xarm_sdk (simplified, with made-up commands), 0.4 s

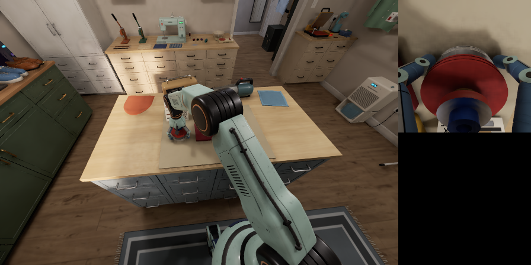R 567 266 25, 0 0 -100, 51 86 0, 99, tips 0 -58 147, 49 28 146, -50 29 146. Base. Head -6 51. Camera 46 202 667, 62 -7 -78, -11 -99 0
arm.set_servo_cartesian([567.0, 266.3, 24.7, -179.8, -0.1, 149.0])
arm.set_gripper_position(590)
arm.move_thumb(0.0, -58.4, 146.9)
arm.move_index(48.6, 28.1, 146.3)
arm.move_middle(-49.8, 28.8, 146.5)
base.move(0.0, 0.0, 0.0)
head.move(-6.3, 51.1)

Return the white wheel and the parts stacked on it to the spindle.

arm.set_servo_cartesian([567.0, 265.9, 24.6, -179.8, -0.1, 149.1])
arm.set_gripper_position(478)
arm.move_thumb(0.0, -45.5, 146.4)
arm.move_index(31.5, 19.0, 145.3)
arm.move_middle(-32.2, 18.6, 145.4)
base.move(-0.2, -0.1, 0.0)
